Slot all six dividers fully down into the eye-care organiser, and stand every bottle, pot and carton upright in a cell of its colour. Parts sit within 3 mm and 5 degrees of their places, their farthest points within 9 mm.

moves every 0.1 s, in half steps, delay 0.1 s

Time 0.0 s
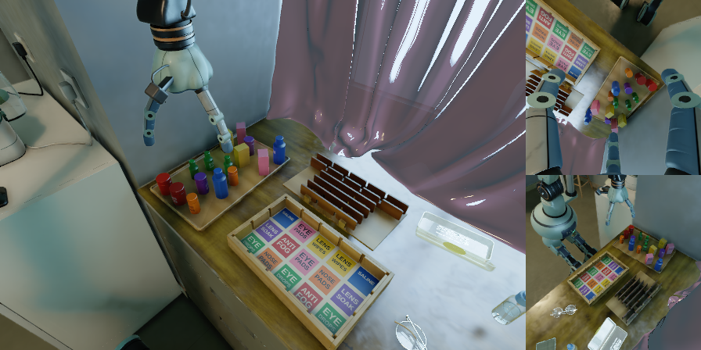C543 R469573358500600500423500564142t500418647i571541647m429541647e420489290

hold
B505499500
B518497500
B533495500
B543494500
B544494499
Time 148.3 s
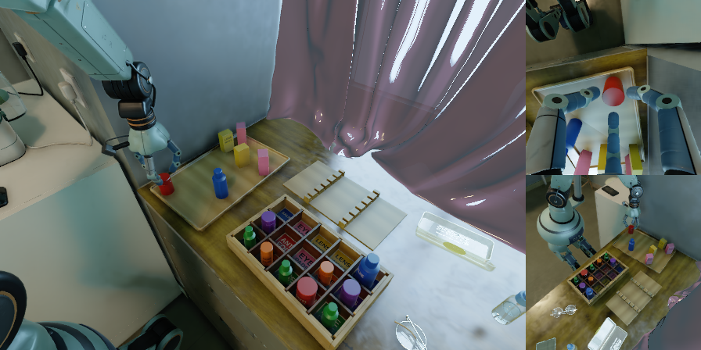C543 R432626385500600499492501600045t500469646i526515646m474515647e430499328

R500514500t500504500i496498500m504497500
R500506500t500504500i496498500m504498500
Rt500504500i496498500m504498500
Rt500501500i499499500m502499500
Rt500503499i495497498m506497498
R500498500t500507497i491494495m510494495
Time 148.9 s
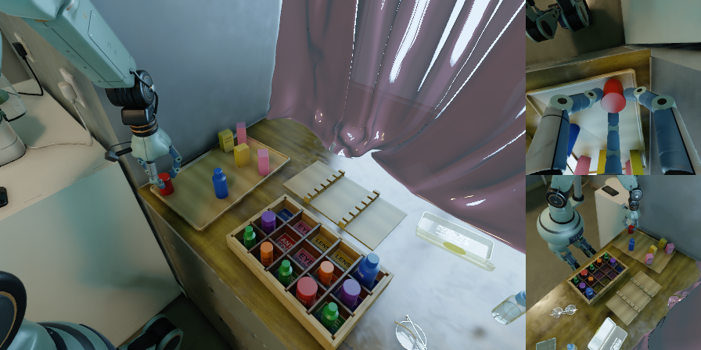C543 R432629385500600499492501600034t500475647i522513647m478512647e430500330

R502484500t500508497i489493495m511493495
R504464498
R513436491500498500500t500508497i490495496
R527416482
R552430469500496500500
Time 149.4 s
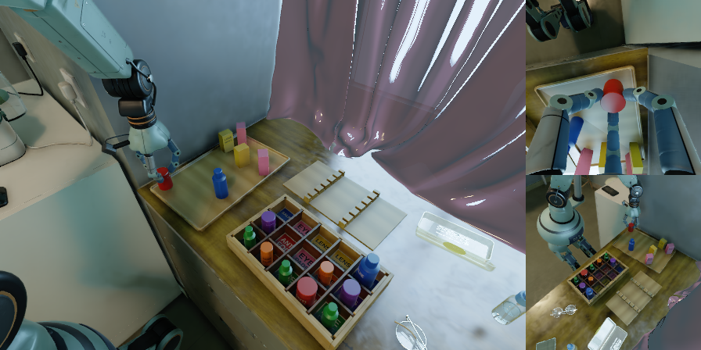C543 R434621385500600499491501600032t500475646i521512646m480511646e430497325

R573458457500492500500
R587482450500490500500
R593494446500490498500
R594500442498492498500
R596500442498492498500
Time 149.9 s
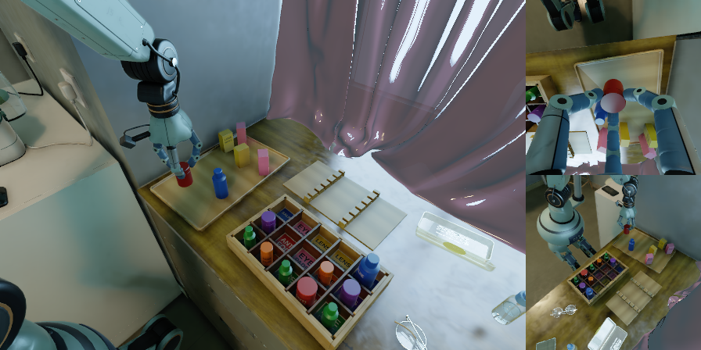C543 R453611373499600500484500599032t500475646i521512646m480511646e434491311

R597502444500490498500
R595502444500490498500
R596500442498492498500
R596500442498492498500
R598502442500490498500
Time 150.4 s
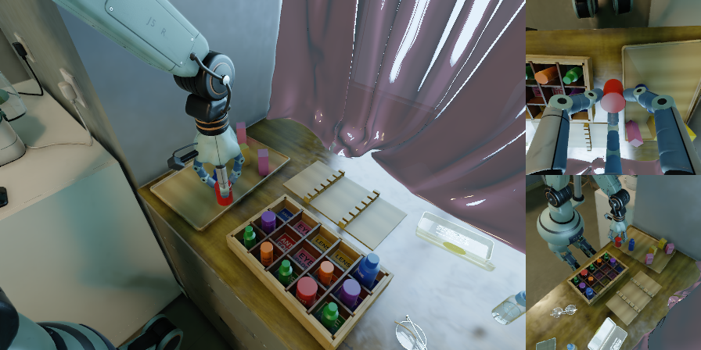C543 R480611357499600500476500597032t500475646i521512646m480511646e439490307

R595502444500490498500
R593502446498492500500
R585506448498492500500
R564518462500494498500
R542530473500496498500
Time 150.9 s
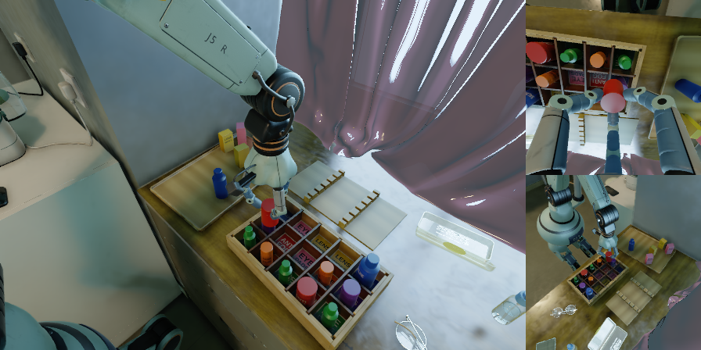C543 R505611343498600500468500595032t500475646i521512646m480511646e449494306

R521530489
R508522495
R500512500
hold
hold
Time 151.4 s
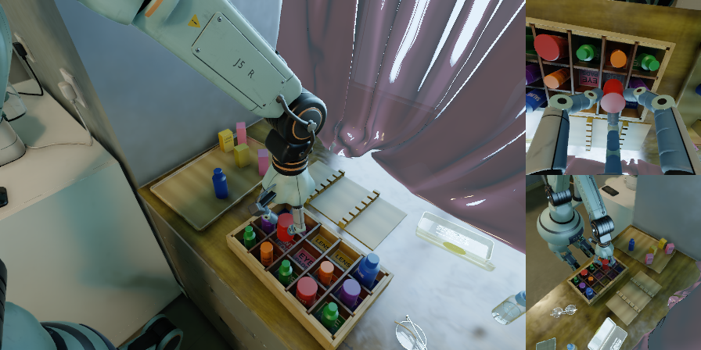C543 R511618339499600500466500594032t500475646i521512646m480511646e455497308

hold
hold
R500510500
R502520500
R502532500i491494496m510495496
R500538500
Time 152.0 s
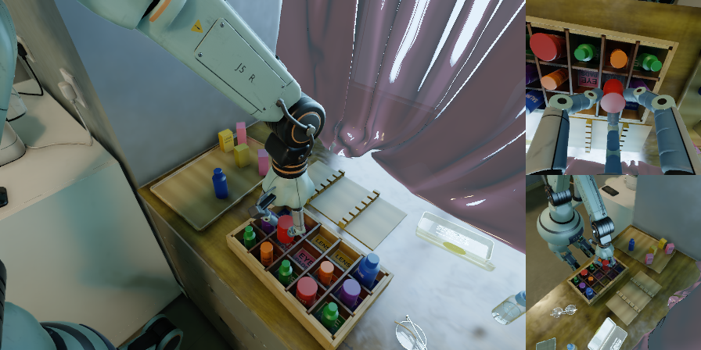C543 R511620339499600500466500594032t500475646i521512646m480511646e456498308

R498534500500500498500
R500526500t500506498i493495497m508496497
R500518500t500502499i497498499m503498499
R500512500t500499500i501501500m499500500
Rt500497500i502502500m497501500
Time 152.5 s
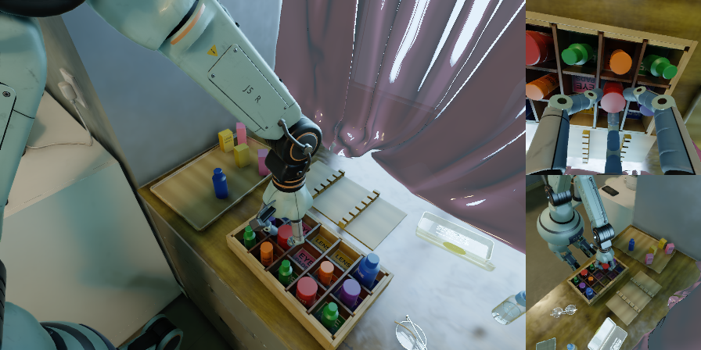C543 R511629339500600500466500594034t500474646i522512646m479512647e460501311

Rt500497500i503502500m497502500
Ri502501500m498501500
Rm498501500
R500496500m498501500
R500482500
R500466502t500501500i499500500m502499500
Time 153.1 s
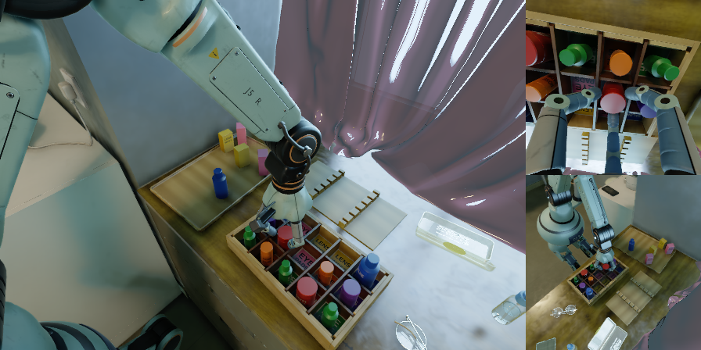C543 R511629339500600500466500594041t500471646i524514646m476514647e460501311

R497450508500496500500m501500500
R491444521500492500500
R483462545498486500500
R474484570498480502500
R468498588500474502500
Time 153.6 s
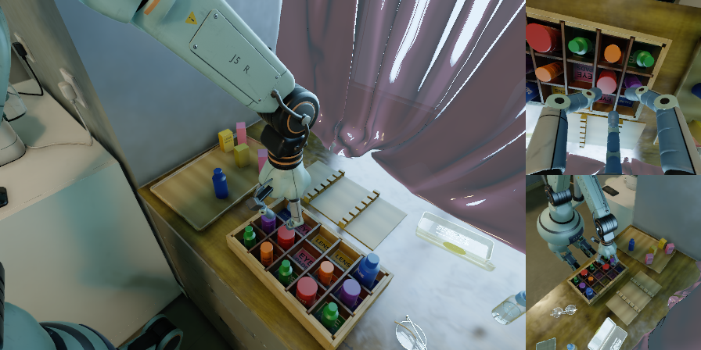C543 R509617344500600499460501592039t500472646i524514646m476514647e454497309

R462502599502470500500
R460500603502468500500i501500500
R461500605500468500500
R460500603500468500500
R459500605502468502500
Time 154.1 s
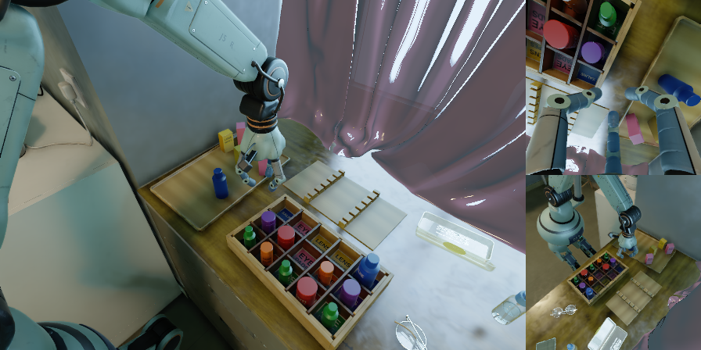C543 R499617371500600499437501577039t500472646i524514646m476514647e452502320

R459500605502468502500
R460500603502470500500
R462500601502470500500
R466500594500472500500
R471502576500478500500
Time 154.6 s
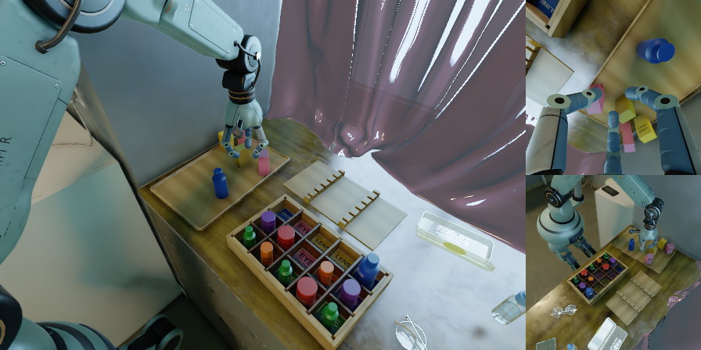C543 R488617399500600499416501555040t500472646i524514646m476514647e450511334

R477506554502484500500
R488510531502490500500
R497514512
hold
R500504500
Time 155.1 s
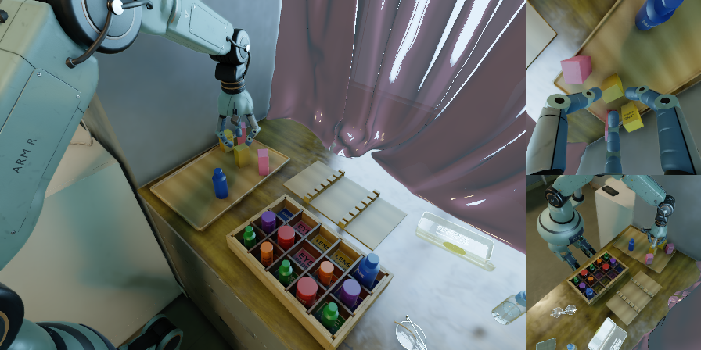C543 R483619412500600499410501543040t500472646i524514646m476514647e449518342

hold
hold
hold
R500508500
R502518500
R502526500
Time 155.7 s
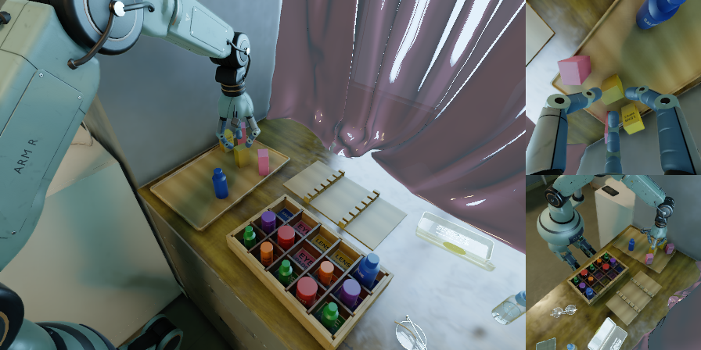C543 R483621412500600499410501543040t500472646i524514646m476514647e449519342

R500530500t500504500i496498500m504497500
R500526500
R500516500502500502500t500505500i496498500m504497500
Rt500504500i496498500m505498500
Rt500499500i496498500m501500500
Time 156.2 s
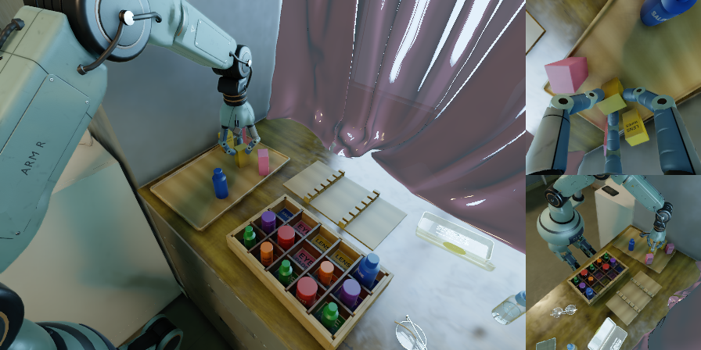C543 R483627412499600500410500544031t500477647i521512646m480511647e450522344

Rt500499500i496498500
Rt500504499i497498499m504497498
Rt500508498i494496497m509495496
Rt500506498i495497497m507496497
R500498500
R500484500
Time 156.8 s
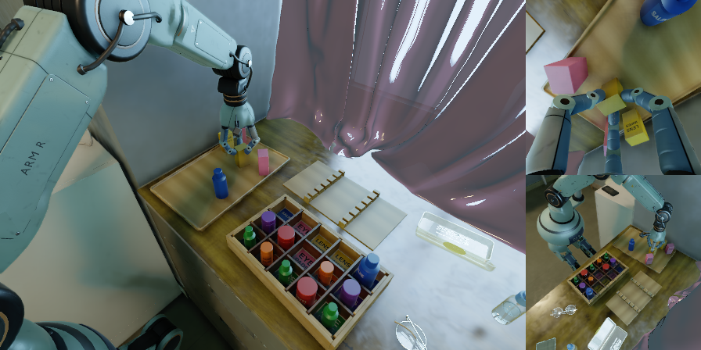C543 R483627412499600500410500543027t500478647i518511646m481511646e451521344

R500466498
R502440496
R505422492500504500500
R517424477500512500500
R527440458498520500500
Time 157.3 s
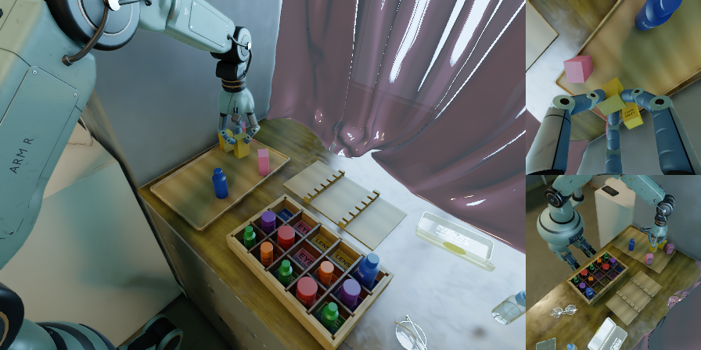C543 R483614411500600500410500544027t500478646i518511646m481511646e449516340

R542468437498530500500
R551488423500538500500
R557498414500542500500
R559500414498544500500
R560502412498544500500
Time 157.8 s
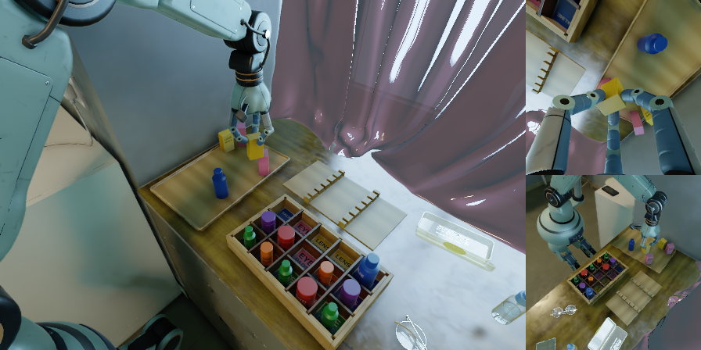C543 R497606391500600500431500572027t500478646i518511646m481511646e452506326

R559500412500544500500
R558500410500544500500
R560500410498544500500t500505498i494498498m507496497
R560500410498544500500
R559500412498542500500m508495497
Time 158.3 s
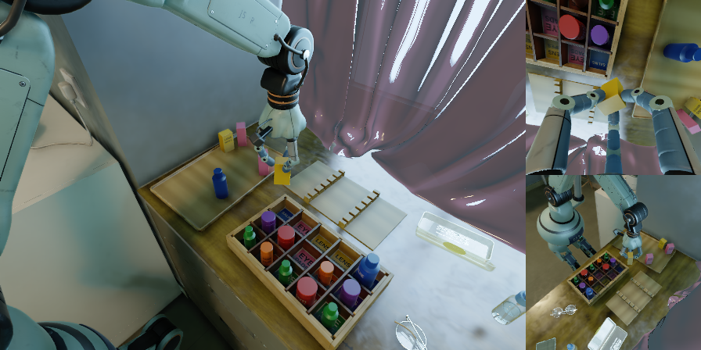C543 R511606369499600500462499593027t500478646i518511646m481511646e456502318

R559500412498542500500
R559500412500544500500
R559500412500544498500t500505498
R557500414498542498500t500506498i494497497
R555504418498540500500
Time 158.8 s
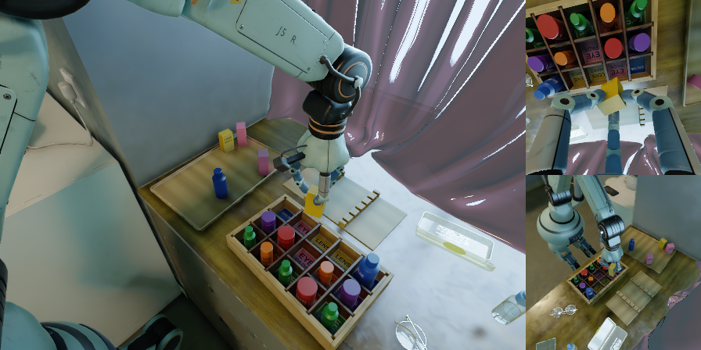C543 R528606345499600501503499600027t500478646i518511646m482511647e461501309

R550512429498536500500i493497497m509495496
R535528448498526500500
R522540467500516500500
R509536485
R502522496500502498500
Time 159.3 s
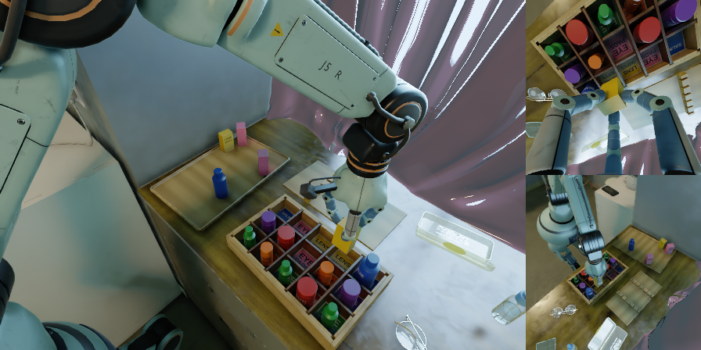C543 R539612329499600500531500595027t500478646i518511646m482512647e469505305

R500510500
hold
hold
hold
hold
R498510500498500498500t500505498i496498499m507496497
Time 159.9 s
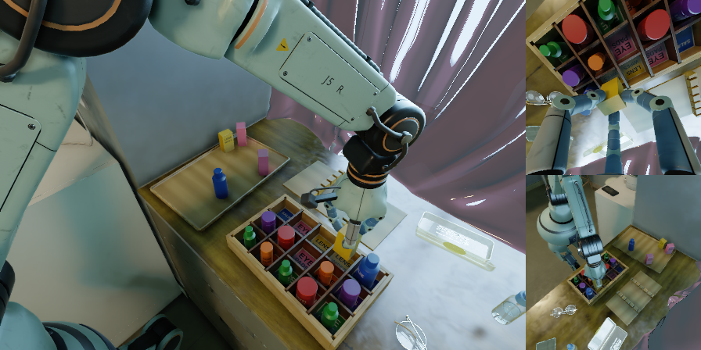C543 R539615328499600500532500595027t500478646i518511646m482512647e470506305

R498522500t500504498i497499499m506496497
R498532500498500498500t500503499m505497498
R500538500498500496500i498499499
R500534500t500502499m504497498
R500528500i498499500m503498499
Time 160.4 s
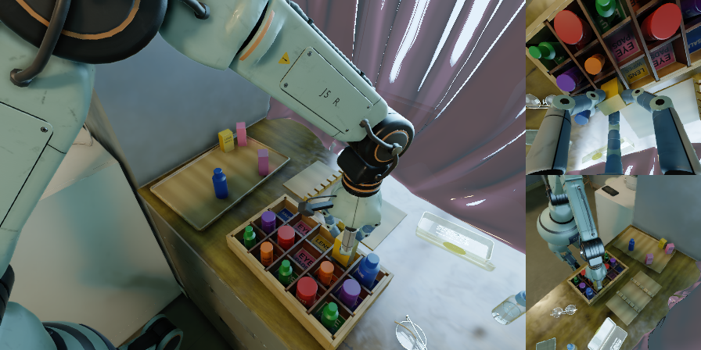C543 R539621328501600498532501595028t500478646i519511646m482512647e471508307

R500518500t500501500i499500500m501499500
R500510500t500499500i501501500m499500500
R498506502t500497500i502502500m497501500
Rt500497500i503502500m497502500
R498502502i502501500
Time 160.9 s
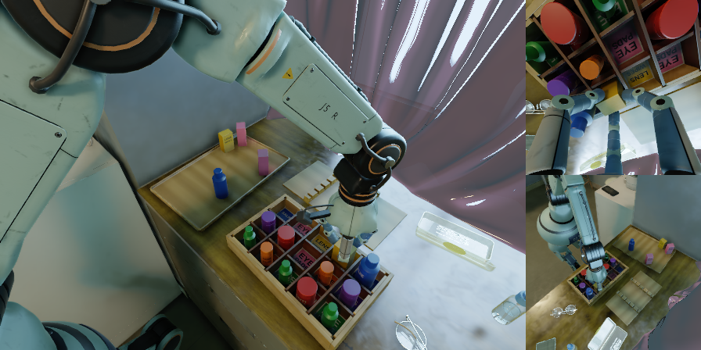C543 R539626328502600498532501595031t500476646i520512646m480513647e473510308

Rm498501500
Rt500499500i501500500
Rm499499500
R500498500t500497500i503501500m497500500
R500484500
R500468502
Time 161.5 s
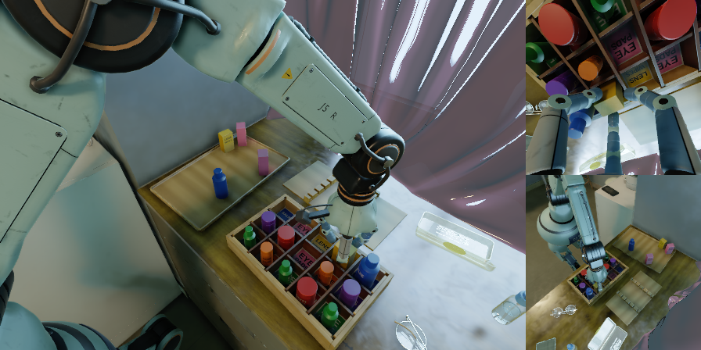C543 R539626328502600498532501595039t500472647i523514647m476514647e473510308

R497454508500498500500
R491450519
R480468537500494500500
R468490558500490502500
R459498579500488502500
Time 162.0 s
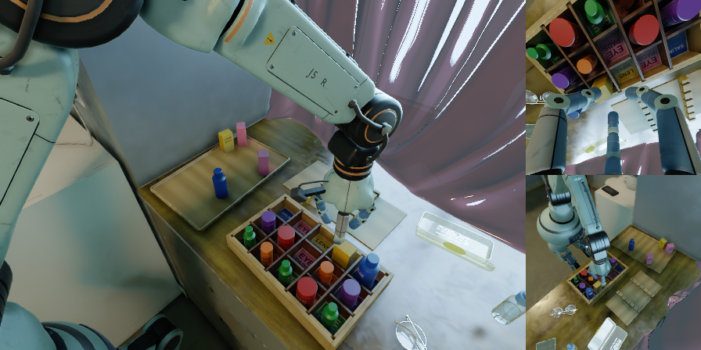C543 R536616334502600499528501596041t500471647i525514647m475514647e468505308

R454500589500488502500
R450500593500486502500
R450500595502486502500
R452500595502486500500
R452500593502486500500
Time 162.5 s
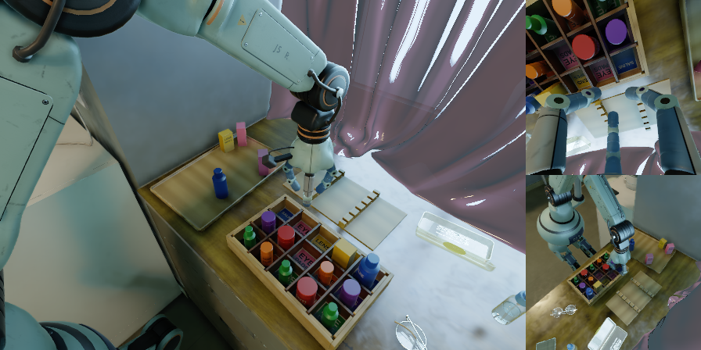C543 R522616359501600499516501599041t500471647i525514647m475514647e463506316

R452500593500486502500
R452500593500486502500
R450500595502486502500
R450502593502488502500
R452500591502488502500
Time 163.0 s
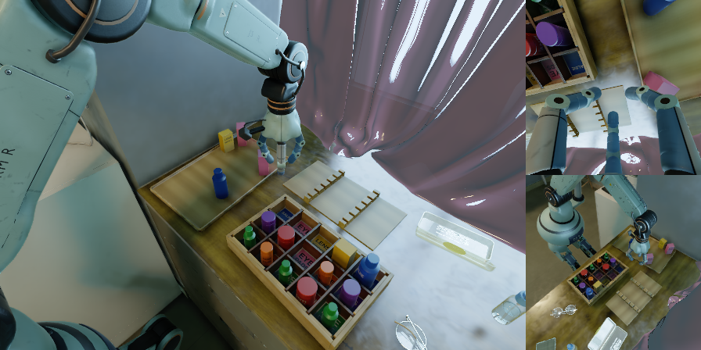C543 R509616385500600499503501600041t500471647i525514647m475514647e459511327

R457500581500488502500
R466502566500488500500
R475506548502492500500
R486510525
R497514510
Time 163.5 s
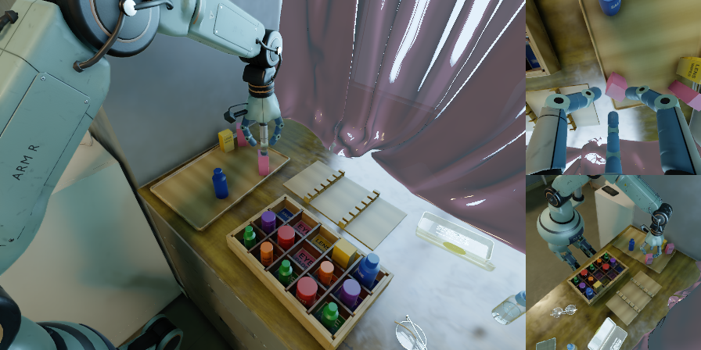C543 R499616403500600499494501600041t500471647i525514647m475514647e456518337

hold
R500504500
hold
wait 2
R500508500
R500518498
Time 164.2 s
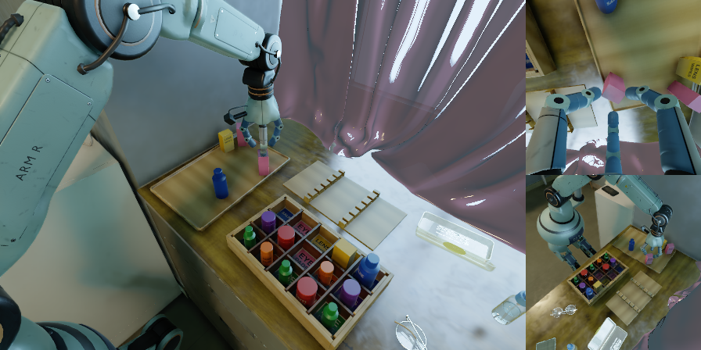C543 R499618403500600499494501600041t500471647i525514647m475514647e456519338

R500528498
R500530500t500505500i496498500m505497500
R500524500
R500514500t500505500i496498500m505497499
Rt500505500i496497500m506497499
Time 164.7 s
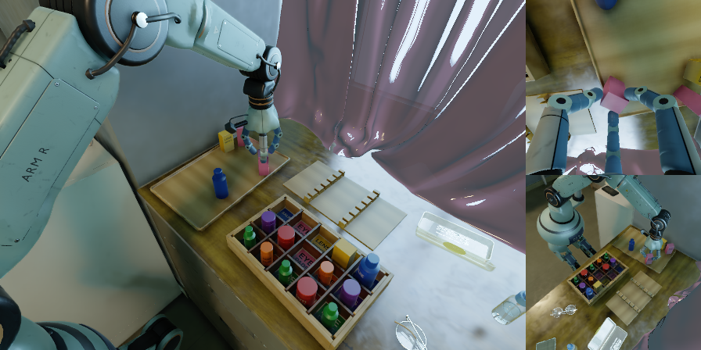C543 R499625403500600499494501600033t500476647i522513647m479512647e457521339

R500502500t500505500i500499500m501500500
Rt500501499i498499499m503499499
Rt500504498i493496497m507496497
Rt500505497i490495496m510494496
Rm509495496
R500498500
R500484500i492497497
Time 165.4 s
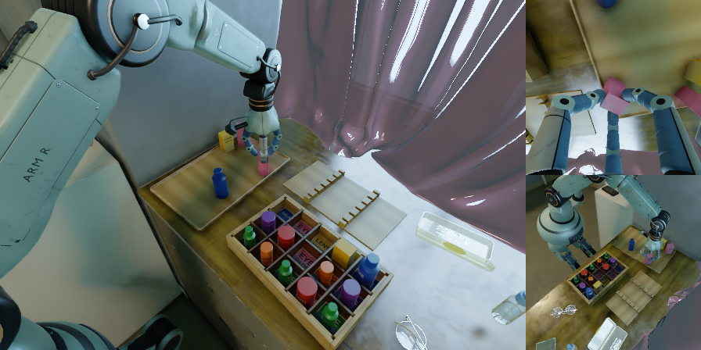C543 R499625403500600499494501600029t500478646i520511646m481511646e457521340

R502462498500498500500
R505434486500496500500t500505498
R508418469500492500500
R514434443500486500500
R523458418500480500500
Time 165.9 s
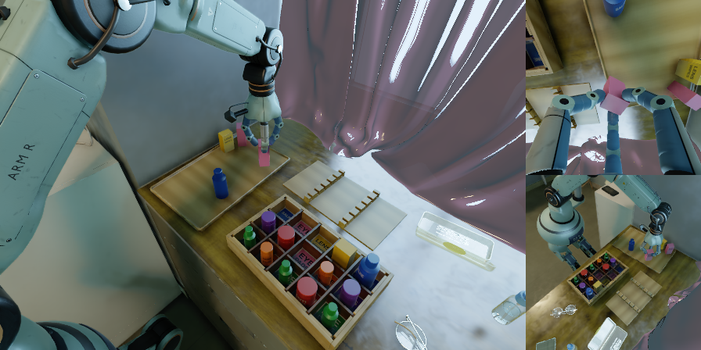C543 R500612400500600500491500600029t500478646i520511646m481511646e455515334

R528480404498476500500
R529494396498474500500
R529500396500474500500
R529500392500472500500
R529500394498472500500
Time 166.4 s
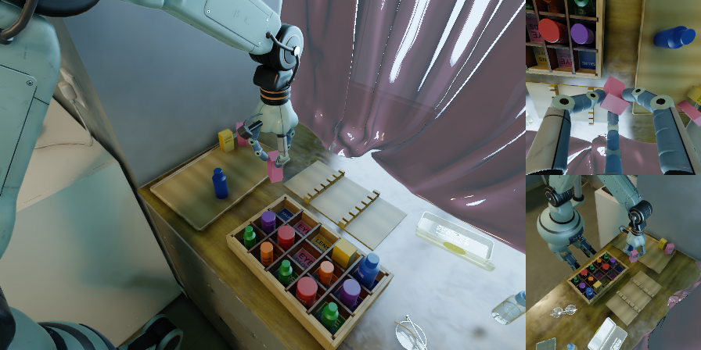C543 R507607374500600500469500595029t500478646i520511646m481511646e454502320

R529500394498474500500
R531500394498474500500
R529500394498474500500
R528502398498474500500
R524504408498476500500
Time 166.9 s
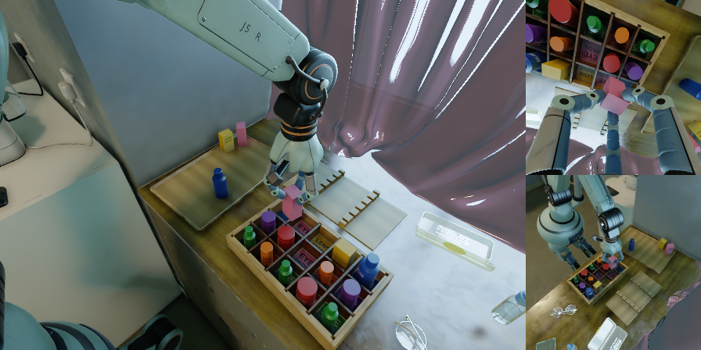C543 R516607345499600500446499584029t500478646i520511646m481511646e454496308

R519518429498482500500
R513530455498488500500
R507530480498494500500
R503524492
hold
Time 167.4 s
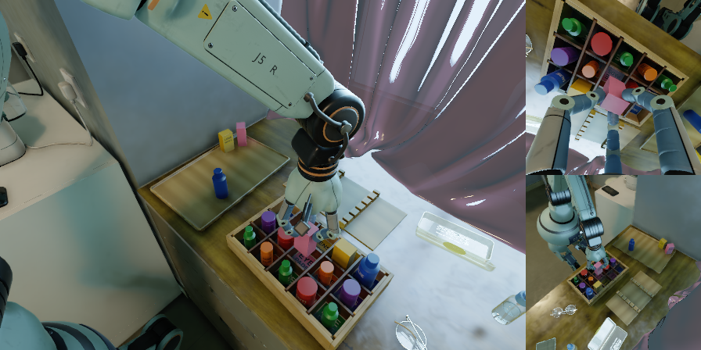C543 R520612329499600500434499575029t500478646i520511646m481511646e457496304

hold
hold
R500500500
hold
Ri491497496
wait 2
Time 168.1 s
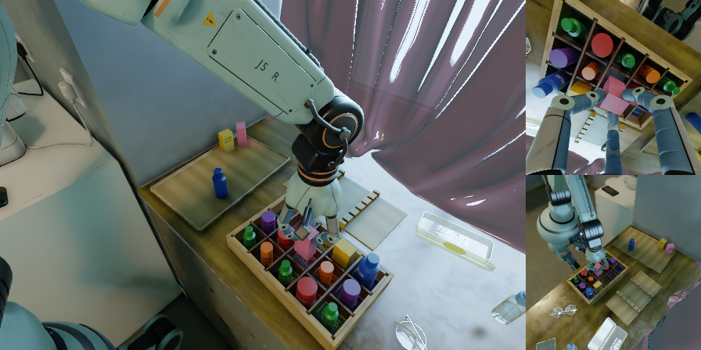C543 R520613328499600499434500575029t500478646i520511646m481511646e457497304

R500510500t500504499i493498498m507497497
R502522498502500500500t500503499i494499498m506498497
R502534498t500502500i495499499m505498498
R500538500502500500500i496499499
R498534500t500501500m505499499
